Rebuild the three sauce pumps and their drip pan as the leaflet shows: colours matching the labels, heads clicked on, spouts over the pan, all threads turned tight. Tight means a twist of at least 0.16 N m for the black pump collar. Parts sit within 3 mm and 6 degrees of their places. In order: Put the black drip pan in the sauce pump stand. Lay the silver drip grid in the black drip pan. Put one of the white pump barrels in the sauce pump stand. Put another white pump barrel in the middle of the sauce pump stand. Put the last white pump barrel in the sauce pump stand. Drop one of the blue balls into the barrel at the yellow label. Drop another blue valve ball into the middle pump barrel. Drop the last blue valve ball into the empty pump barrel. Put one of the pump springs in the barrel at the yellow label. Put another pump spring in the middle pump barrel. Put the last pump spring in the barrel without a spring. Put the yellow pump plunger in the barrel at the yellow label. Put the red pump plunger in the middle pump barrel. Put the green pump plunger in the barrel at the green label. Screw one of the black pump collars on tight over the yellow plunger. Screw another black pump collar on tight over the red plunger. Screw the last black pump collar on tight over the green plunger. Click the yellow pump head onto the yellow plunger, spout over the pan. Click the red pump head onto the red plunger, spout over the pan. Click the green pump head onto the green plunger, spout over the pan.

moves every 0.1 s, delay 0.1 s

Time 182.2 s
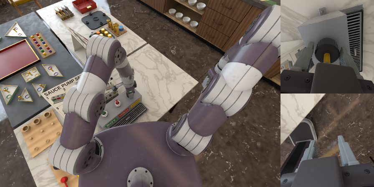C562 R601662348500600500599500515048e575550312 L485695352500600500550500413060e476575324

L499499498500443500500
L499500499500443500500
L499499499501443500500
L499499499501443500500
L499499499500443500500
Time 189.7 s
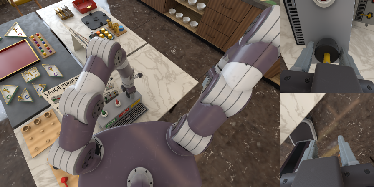C562 R601662348500600500599500515048e575550312 L485696352500600500443500582060e476576323

L499499499500489500500
hold
hold
L499500499500517500485
L499500499500534500500
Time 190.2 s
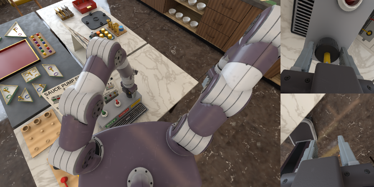C562 R601662348500600500599500515048e575550312 L485696352500600500421500562060e475576323

L499500498500546500500
L499500499500554500500
L499500499500557500494
L499500499500557500500
L499500499499557500500
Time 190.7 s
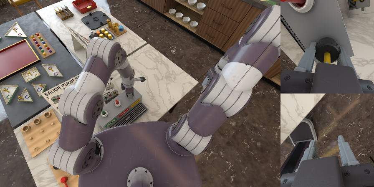C562 R601662348500600500599500515048e575550313 L485696352500600500499500600050e476576323

L499500499499557500500
L499500499499557500500
L499500499499558500500
L499500500499558500500
Re499500500 L499500500499557500500e501500504
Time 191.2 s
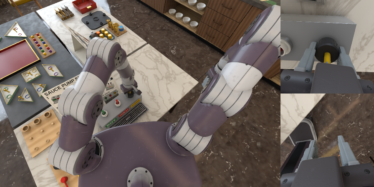C562 R602662348500600500599500515048e576550313 L485696352500600501594500535050e475576323

L499500500500557500500
L500500500500557500500
L500500500500557500500
L500500500500557500500
L500500500500558500500
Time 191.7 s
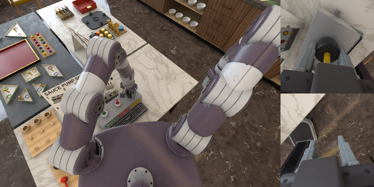C562 R602662348500600500599500515048e576550313 L485696352500600500581500441050e476576324

L500500499500558500500
L500500499499557500500
L500500499499557500500
L500500499499558500500
L500500499499558500500
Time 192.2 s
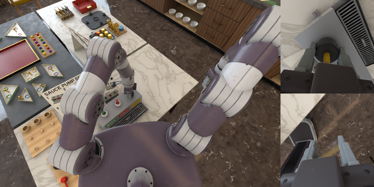C562 R602662348500600500599500515048e576550312 L485696352500600500472500404050e476576324

L500500499499557500500
L500500498499557500500
L500500498499558500500
L500500498499554500500
L500500498499533500500
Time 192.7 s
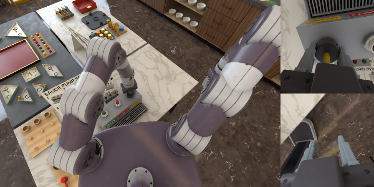C562 R602662348500600500599500515048e576550312 L485696352500600500402500482050e476576323

hold
hold
hold
L500499498500485500510
L500499498500469500509
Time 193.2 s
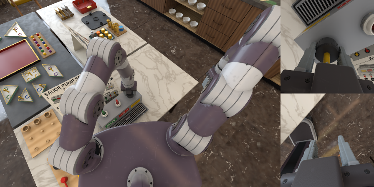C562 R602662348500600500599500515048e576550312 L485696352500600500400500498050e476576323

L500499499500457500500
L499499499500449500500
L498499499500446500500
L499499499500446501500
L499499499500446501500
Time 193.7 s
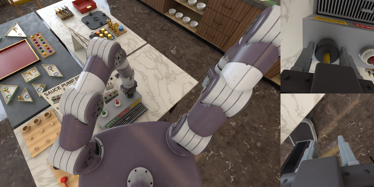C562 R601662348500600500599500515048e575550312 L485696352500600500440500420059e475577323

L500499499500446500500
L500499499501447500500
L499500499500447500500
L499500499500446500500
L499499499500446500500
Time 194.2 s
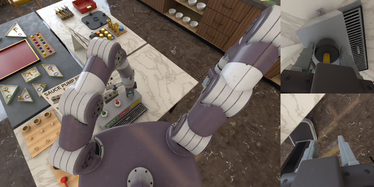C562 R601662348500600500599500515048e575550312 L485696352500600500529500404059e475577323

L499499499500447500500
L499499499500446500500
L499499499501446500500
Re500501501 L499499499501447500500e502499503
L499499498500446500500
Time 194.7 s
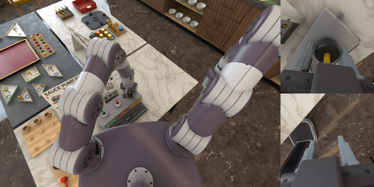C562 R601662348500600500599500515048e575550312 L485696352500600501599500487059e476576324

L499500498500446500500
L500500499500447500500
L500499499500447500500
L499499499500446500500
L499499499501446500500
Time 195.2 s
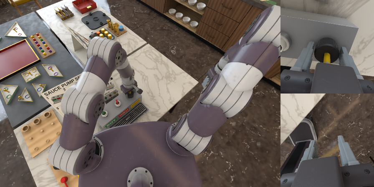C562 R601662348500600500599500515048e575550312 L485696352500600500562500579059e476576324

L499499499501447500500
L499499499500450500500
L499499499500469500500
hold
L500499499500499500500
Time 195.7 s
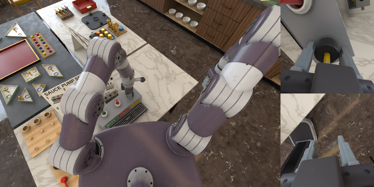C562 R601662348500600500599500515048e575550312 L485696352500600500487500599059e476576324

hold
hold
L499500499500516500485
L499500499500533500500
L499500499500545500500
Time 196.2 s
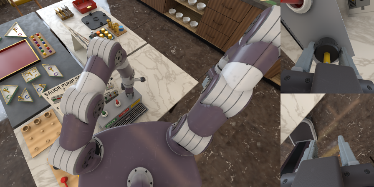C562 R601662348500600500599500515048e575550312 L485696352500600500504500600050e476577324

L499500499500553500500
L499500499500556499500
L499500499500557499500
L499500499500557500500
L499500500500557500500
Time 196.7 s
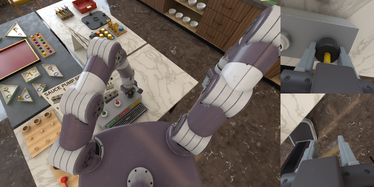C562 R601662348500600500599500515048e575550312 L485697352500600500588500548050e476577323

L499500500500557499500
L500500500500554499500
L500500500500544499500
L500500500500533499500
L500500500500528499500
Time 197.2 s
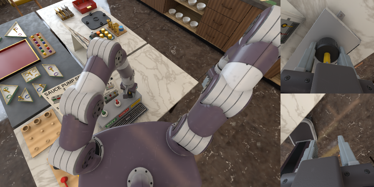C562 R602662348500600500599500515048e575550313 L485697352500600500589500455050e476577324

L500500499500528499500
L500500499499528499500
L500500499499527499500
L500499499499527499500
L500499499499527499500
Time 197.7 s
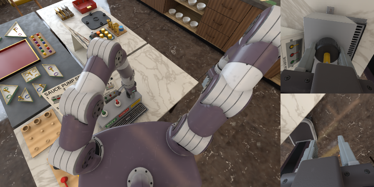C562 R602662348500600500599500515048e575550313 L485697352500600500558500418050e476577323

L500499499499528499500
L500499499499528499500
L500499499499527500500
L500499499499527500500
L500499499499528499500
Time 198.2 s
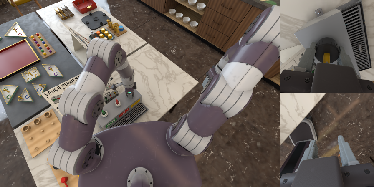C562 R602662348500600500599500515048e576550312 L485697352499600500503500400050e476577323

L500499499499527499500
L500499499499527500500
L500499499499528500500
L500499499499528500500
L500499499499527500500
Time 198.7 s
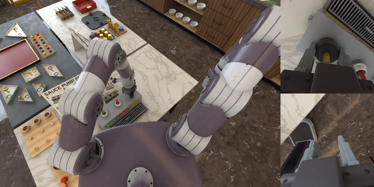C562 R602662348500600500599500515048e576550312 L485697352500600500456500410050e476577323

L500499499499528500500
L500499498500527500500
L499499499500494500500
L499499500500483500504
hold
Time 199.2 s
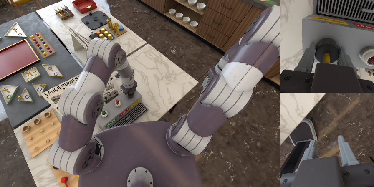C562 R602662348500600500599500515048e575550312 L485697352500600500430500429050e475577323

hold
L499499500500499500504
L499499500501501500500
L499499500501509500500
L498499500501516500500
L498499500501519500500
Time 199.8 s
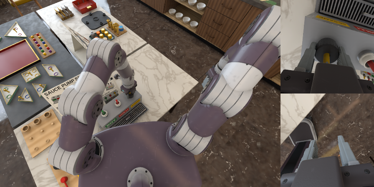C562 R601662348500600500599500515048e575550312 L485697352500600500427500431050e475577323

L499499500500518500500
L499499499500511500500
hold
hold
hold
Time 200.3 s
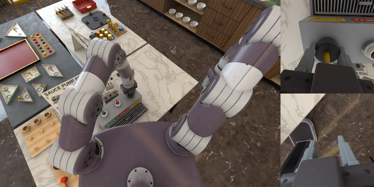C562 R601662348500600500599500515048e575550312 L485697352500600500416500446050e475577323

L500499498500502500514
hold
L499499499
hold
L499498499
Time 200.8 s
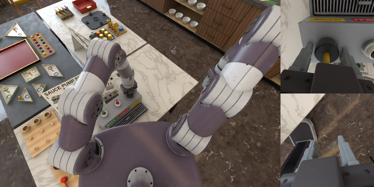C562 R601662348500600500599500515048e575550312 L485697352500600500415500447064e475577323

L499491499
L499481499
L497469498500496500500
L492463496500491500500
L484469493500481500500
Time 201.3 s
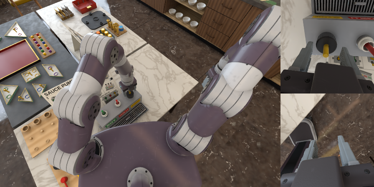C562 R601662348500600500599500515048e575550312 L484685352500600501418501442064e473567318

L475479489500471500500
L469490485500462501500
L465497482499456501500
L464499479499454500500
L464499477500454500500
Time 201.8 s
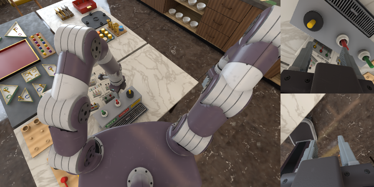C562 R602662348500600500599500515048e575550312 L467679344500600500478500403064e462559314

L464499476500454501500
L464500474499454501500
L465500472499454500500
L465499470500454500500
L465499468500454501500
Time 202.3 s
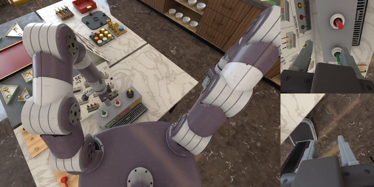C562 R602662348500600500599500515048e576550312 L448679330500600501561500421064e449555309

L465500467499454501500
L466500465499454500500
L468501465499456500500
L473505469499462500500
Re500499500 L476510472499466500500e479510484
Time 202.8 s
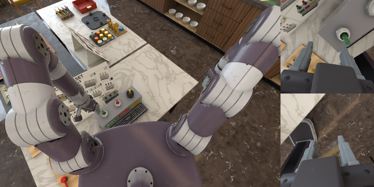C562 R602662348500600500599500515048e576550313 L432680314500600500599500485064e437554304

Re500499500 L475518469500464500500e479519474
Re500499500 L472525462500460501500e477525470
Re500500501 L470529457500456501500e474529469
Re499500501 L469531455500454501500e472530469
Re500500500 L469533452499454501500e470531469
